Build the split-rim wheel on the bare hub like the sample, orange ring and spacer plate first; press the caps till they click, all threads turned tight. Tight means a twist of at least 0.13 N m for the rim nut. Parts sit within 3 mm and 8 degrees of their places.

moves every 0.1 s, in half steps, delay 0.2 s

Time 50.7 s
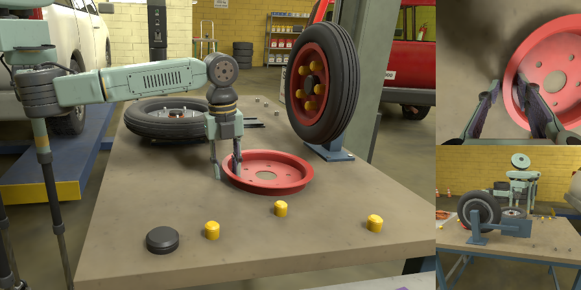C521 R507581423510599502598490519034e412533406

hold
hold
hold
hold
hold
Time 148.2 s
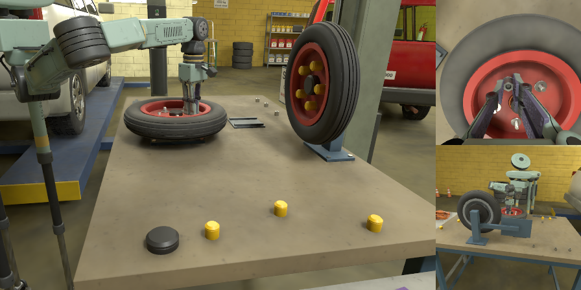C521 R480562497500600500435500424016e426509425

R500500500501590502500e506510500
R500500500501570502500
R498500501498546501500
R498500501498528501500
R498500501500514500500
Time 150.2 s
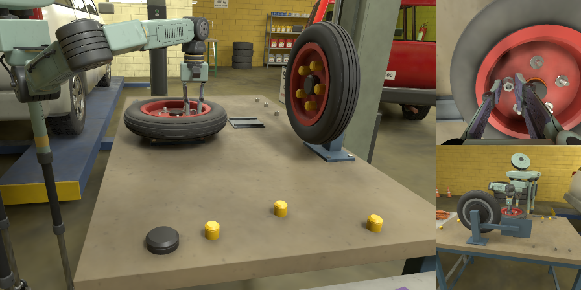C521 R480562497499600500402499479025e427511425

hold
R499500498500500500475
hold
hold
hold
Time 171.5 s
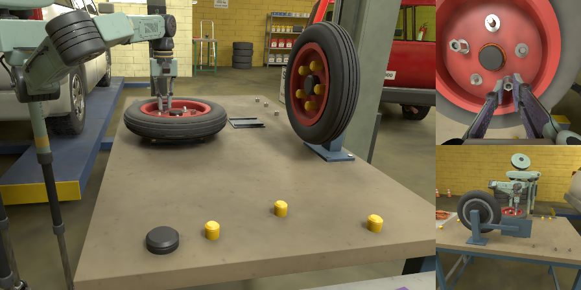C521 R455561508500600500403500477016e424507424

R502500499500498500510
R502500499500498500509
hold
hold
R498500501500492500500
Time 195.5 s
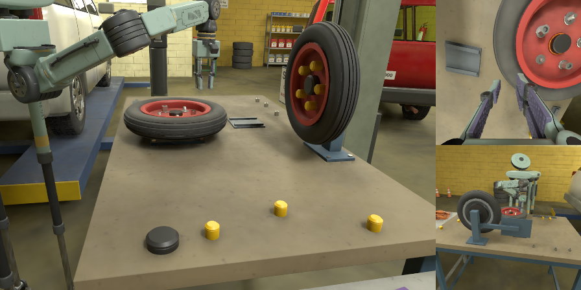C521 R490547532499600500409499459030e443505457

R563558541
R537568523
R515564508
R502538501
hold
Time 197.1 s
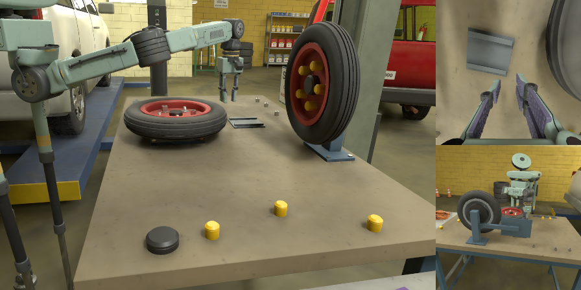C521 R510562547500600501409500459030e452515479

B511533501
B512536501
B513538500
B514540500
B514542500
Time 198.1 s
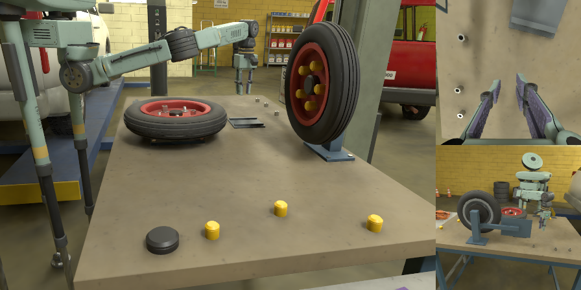C521 R528562586500600501409500459030e470515517

B511535501
B511532501
B510528500
B508524500
B506518500
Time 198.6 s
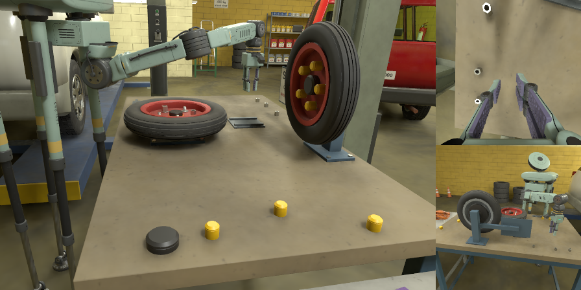C521 R538562607500600500409500459030e481515540

B504514500
B503509500
hold
hold
hold
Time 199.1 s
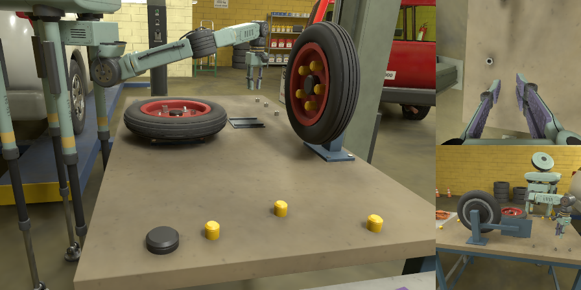C521 R541562615500600500409500459030e484515546

hold
hold
R512506497500470500500
R526514495500440500500
R530518496500428500500
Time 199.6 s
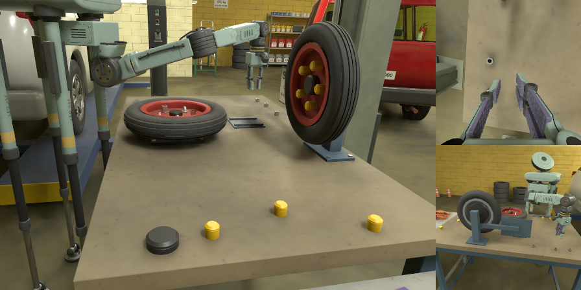C521 R541562614500600501409500459030e484515546

R530518496499428498500
R528516495499428498500
R528516495500428500500
R528518497500428500500
R529520494499428498500
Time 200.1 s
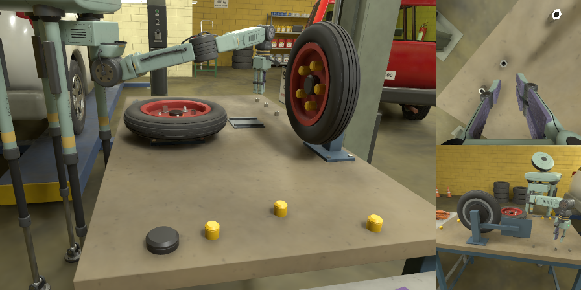C521 R549566613500600500451500413030e485519550

R526522495499440498500
R522522496500456500500
R514516498500476500500
hold
R502500499
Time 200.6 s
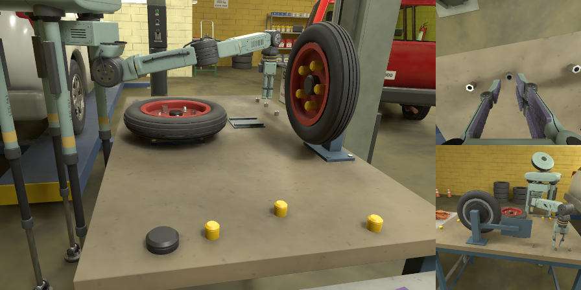C521 R556572612499600500507500400030e486524556

hold
hold
hold
R498514499499502498500
R498526499
R499528498500502500500
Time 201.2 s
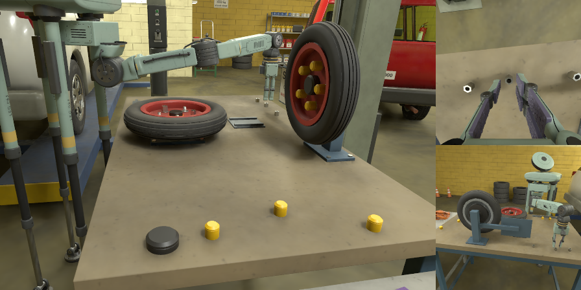C521 R557573612500600500510500401030e486524557

R500522500
R498522501
R500518500
R500510500
hold
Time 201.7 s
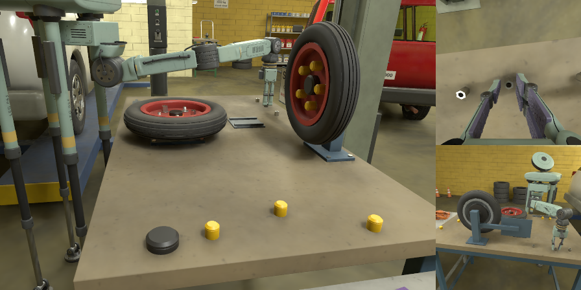C521 R556579611500600500509500400030e487527554

hold
hold
hold
R500500500500500500482
hold
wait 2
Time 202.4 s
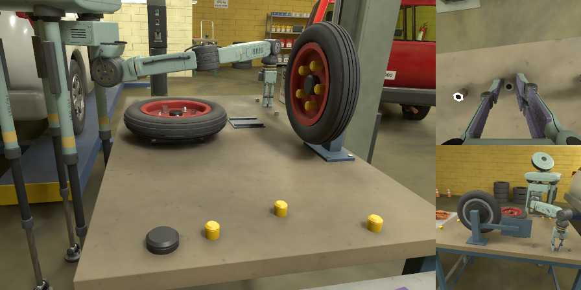C521 R556580611500600500509500400028e487528554

hold
hold
hold
R500500500500500500493
R500500500500500500504
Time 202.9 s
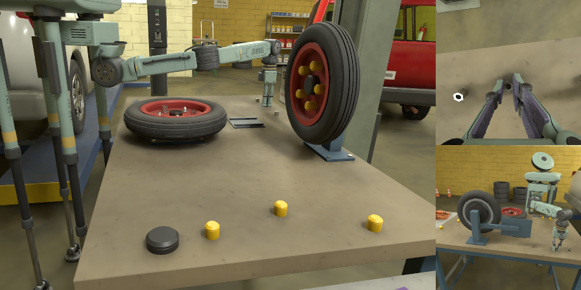C521 R556580612500600500509500400016e487528554

hold
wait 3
R496474493500490500500
R489450482500480500500
R472444458500472500500
R454452436501466502500
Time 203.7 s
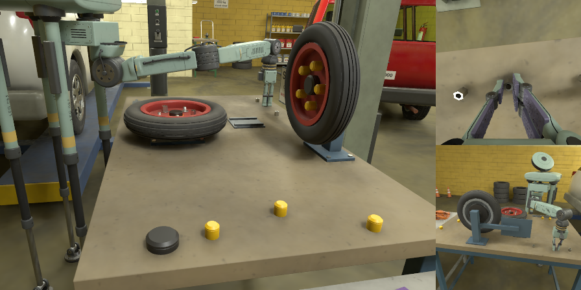C521 R556579611500600500512500401016e487527553

R445464420501462502500
R440472415501460502500
R440478415501462502500
R439480413499462502500
R439480413499462502500
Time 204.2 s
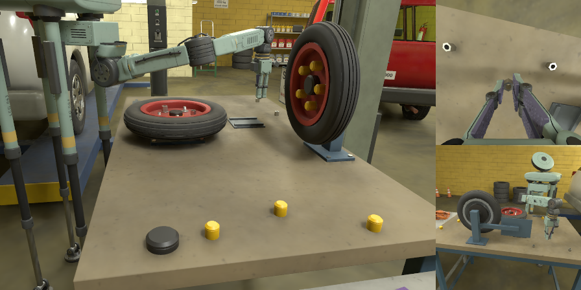C521 R544567594502600500542499409016e482519529

R440478415501462502500
R440480415501462502500
R440480415499462502500e448508421
R442480414499462502500e443504426
R441480412499460502500e429480430
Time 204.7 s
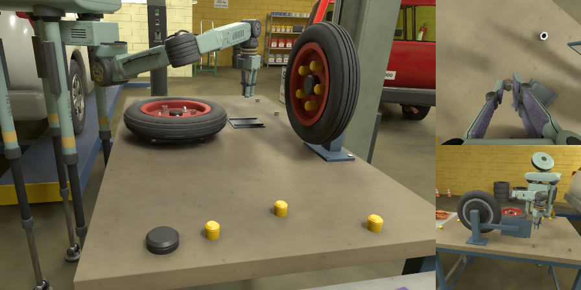C521 R526560568502600500574499433016e466518498

R440478415499462502500e425478435
R440478415499462502500
R441480412501460502500e420494443
R442480414501462502500e412482449
R439478413499462502500e411488454
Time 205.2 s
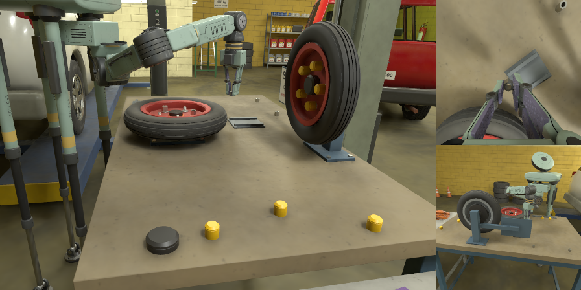C521 R512555547501600500592499460016e450516483

R440478417499462502500e409484462
R442480414501462502500e410496464
R439478413501462502500e407496471
R442478414500462500500e407494478
R442478416498462501500e407488486
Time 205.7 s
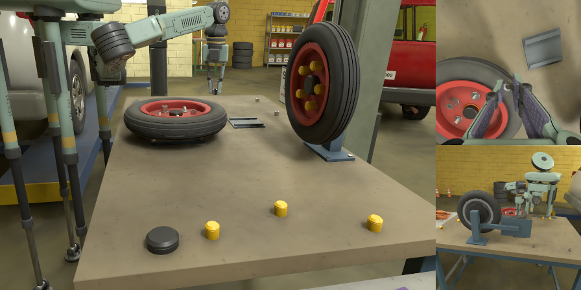C521 R495550524501600500600499495016e425513471

R442480416499462502500e411492491
R442480414499462502500e410492497
R442484416500462500500e411494501
R443494420500462500500e415492506
R456530435498462501500e432510502
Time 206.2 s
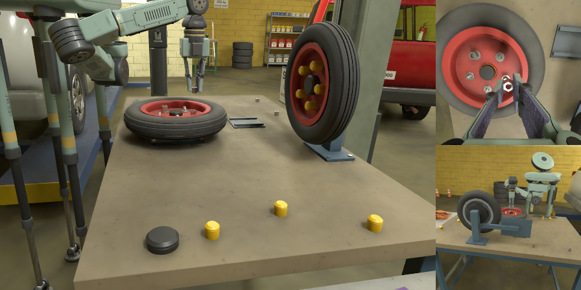C521 R479544500501600500595499531016e399511467

R469564454498462501500e447516502
R485568477498466501500e469518500
R496548493500474500500e488522495
R500528500500486500500
R501514502
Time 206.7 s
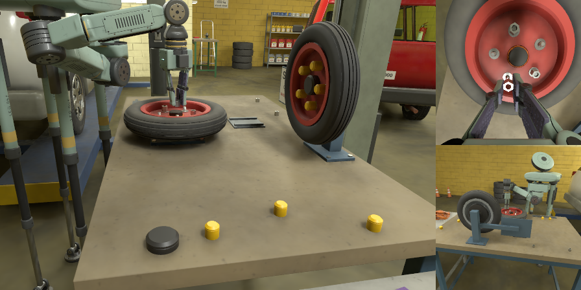C521 R468553485500600500579500562016e382514468

hold
R500500500
hold
hold
R501502498
R503506497
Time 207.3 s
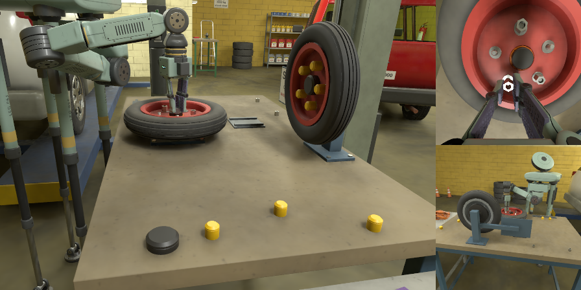C521 R468557485500600500575500567016e382516467

R503510497
R502512499
R500514500
R500514500
hold
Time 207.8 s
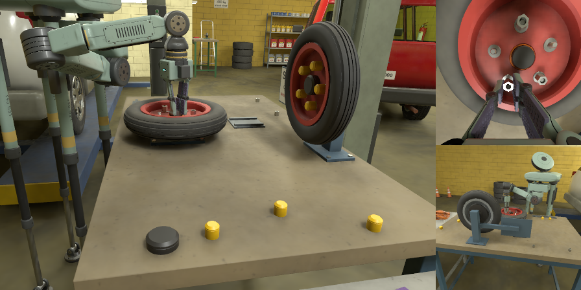C521 R469559485500600500575500567016e382517467

hold
R500504500501542502500
R500504500501586502500
R500504500500602500500
R500504500500604500500e491454519
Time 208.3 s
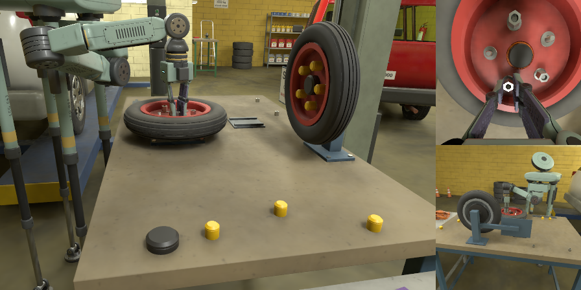C521 R469560484500600500592500540016e381514467

R500504500500604500500e496478509
R500504500500604500500e499490504
R500504500500606500500e502502499
R501504502500606500500e501496502
R500504500501606502500e499504498
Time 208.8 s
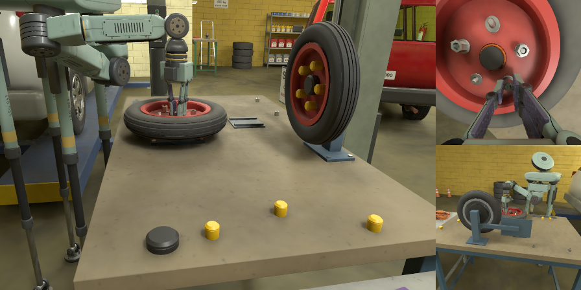C521 R469561484500600500590500456016e380509470

R500504500500606500500e501496502
R500504500500602500500e502502499
R500504500500606500500e502502499
R500504500500604500500e503508497
R500504500500604500500e502500499
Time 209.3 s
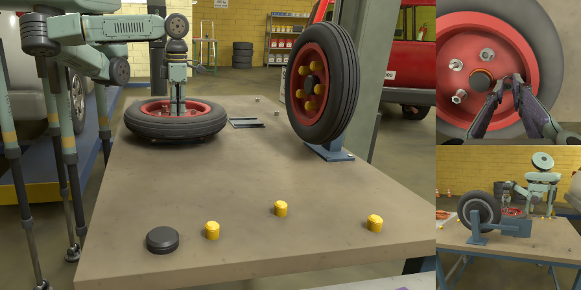C521 R469561484500600500513500401016e380509470

R500504500500606500500e502502499
R500504500500604500500e501498502
R500504500502604499500e502502499
R500504500500606500500e500498500
R500504500500606500500e502502499
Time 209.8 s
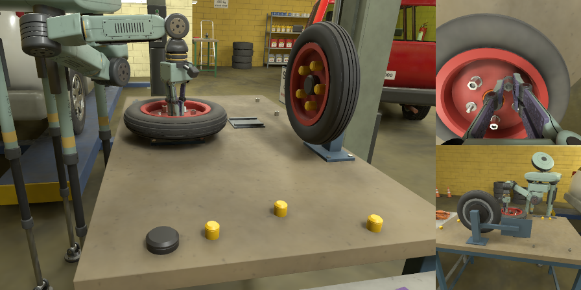C521 R469561485500600500425500434016e380509470

R500504500500606500500e501498502
R500504500500604500500e502502499
R500504500500604500500e503510495
R500504500500606500500e501504498
R500504500502598499500
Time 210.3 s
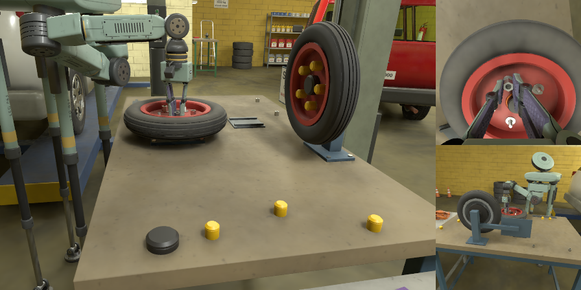C521 R469561485500600500403500526016e380509470

R500504500500562500500
R500504500500524500500
hold
hold
R500504500500500500510
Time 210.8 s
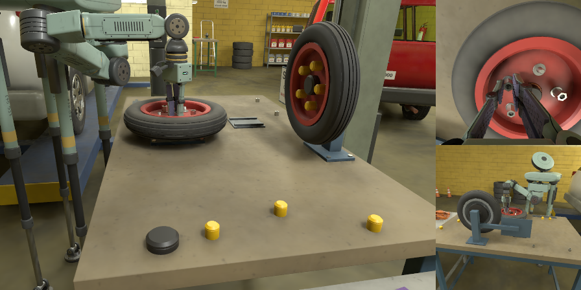C521 R469561485500600500433500574016e380506471

R500504500500500500508
hold
hold
R500498500500492500500
R500498500500454500500
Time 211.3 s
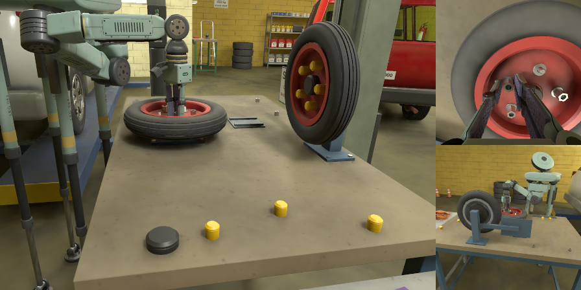C521 R469561485500600500433500574025e380506471

R500500500500416500500
R500500500500398500500e511548480
R501500502500394500500
R500500500500394500500
R500502500500394500500e503508497
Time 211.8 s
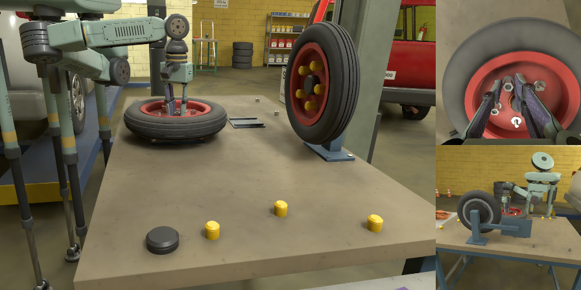C521 R469561485500600500400500510024e381516467

R500502500500392500500e502498501
R500500500500394500500e499492502
R500498500500396500500
R500498500500392500500e500500500
R500500500500394500500e500502500
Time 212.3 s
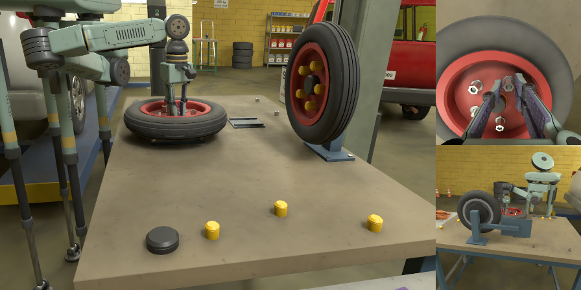C521 R469561485500600500431500428024e382517467

R500500500500396500500e499492502
R500500500500394500500e498502499
R500500500500392500500e499492502
R501500502500396500500e500500500
R500500500500396500500e498498501
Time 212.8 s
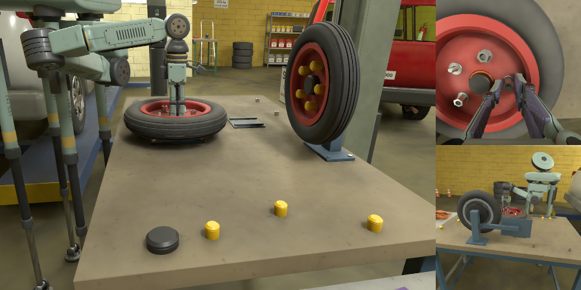C521 R469561485500600500525500403024e382518466

R500500500502392499500e499506498
R500500500500392500500e500500500
R500500500500394500500e500500500
R500500500500392500500e498498501
R500500500500394500500e500500500
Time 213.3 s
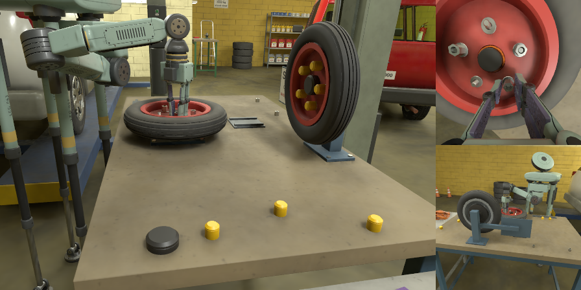C521 R469561485500600500595500469024e382517466

R500500500500396500500e498498501
R500500500500392500500e502502499
R500500500500392500500e498498501
R500500500500394500500e500500500
R500500500500402500500
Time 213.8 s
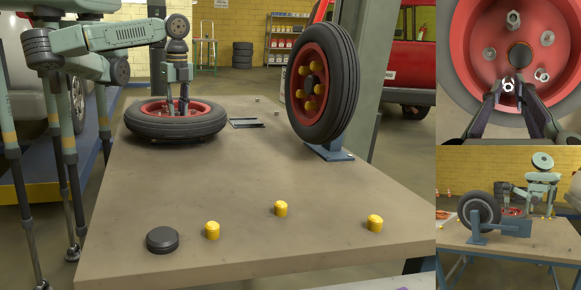C521 R469561485500600500577500564024e382517466

R500500500500436500500
hold
hold
hold
R500500500500500500488
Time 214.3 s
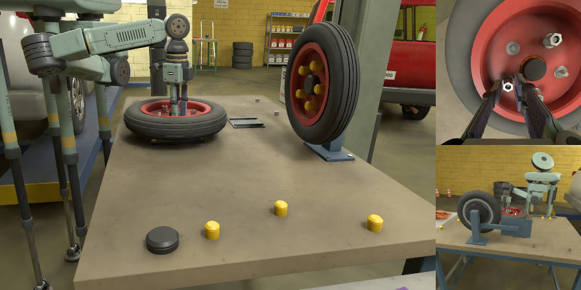C521 R469561485500600500530500595024e383520466

hold
hold
hold
R500500500500500500493
hold
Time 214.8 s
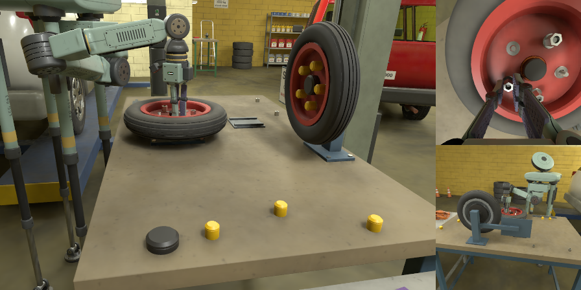C521 R469561485500600500530500595017e383520466

R500500500500524500500e495484505
R500500500500568500500
R500500500500596500500
R500500500500604500500
R500500500500608500500e491452519
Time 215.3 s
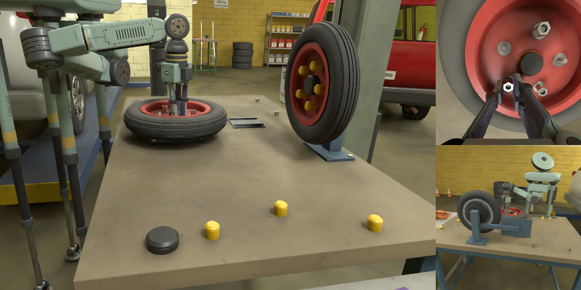C521 R469561485500600500559500581016e382517467

R500500500500608500500e495472512
R500500500500606500500e497488505
R500500500500606500500e500500500
R500500500500606500500e500500500
R500500500500606500500e501506498
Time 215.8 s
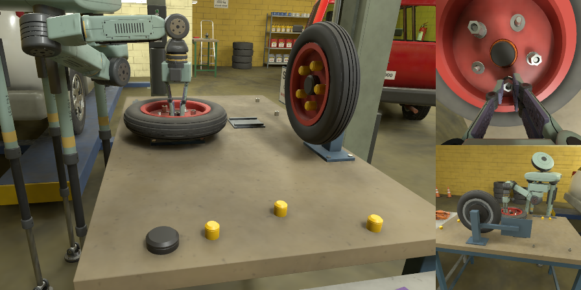C521 R469561485500600500600500493016e380509470

R500500500500606500500e499496502
R500500500500606500500e500500500
R500500500500606500500e499494502
R498500501500608500500e499504498
R498500501500606500500e501506498
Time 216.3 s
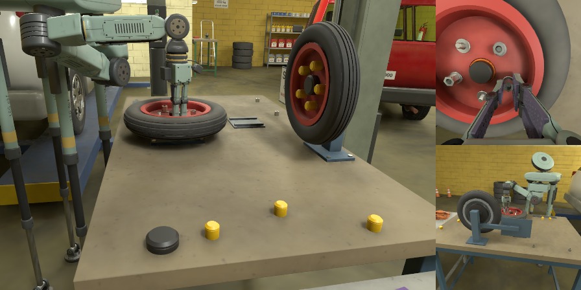C521 R469561485500600500548500412016e380509470

R498500501500604500500e502502499
R498500501500604500500e502498501
R498500501501606502500e500498500
R498500501500608500500e501496502
R499500502500608500500e501498502
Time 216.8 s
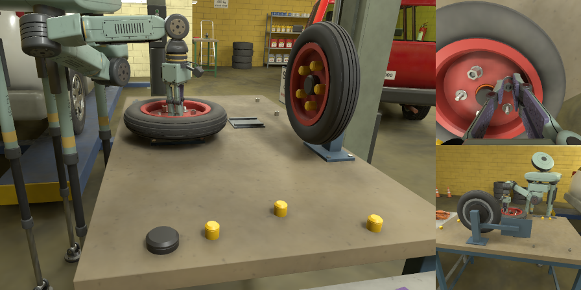C521 R469561484500600500444500417016e380509470

R499500502500606500500e503508497
R501500502500606500500e500500500
R501500502502606499500e502500499
R501500502502608499500e499494502
R501500502500606500500e502500499
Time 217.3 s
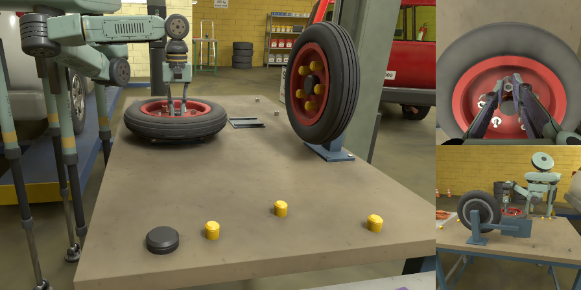C521 R469561484500600499400500495016e380509470

R501500502500608500500e501496502
R501500502502582499500
R501500502502542499500
hold
hold
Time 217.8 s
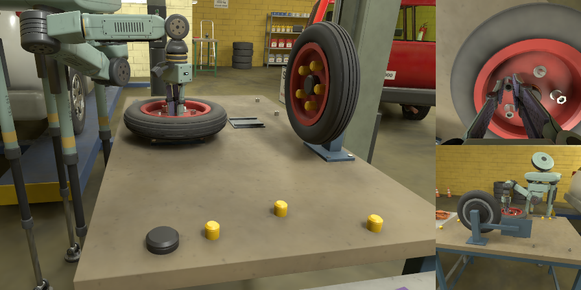C521 R469561484500600500431500573016e380507471

R501500502500498500510
R501500502500498500508
hold
hold
R499500498502492499500
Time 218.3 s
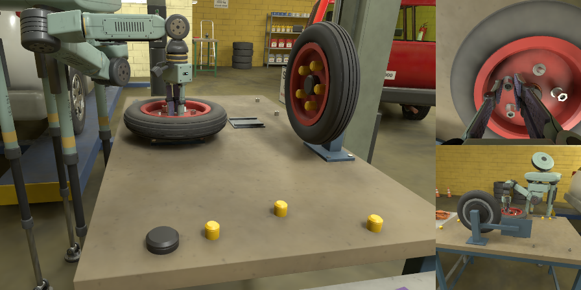C521 R469561485500600500432500573025e380506471

R500500500500456500500
R500500500500416500500
R502500499500398500500
R500500500500394500500e511550480
R500500500500394500500e508540485
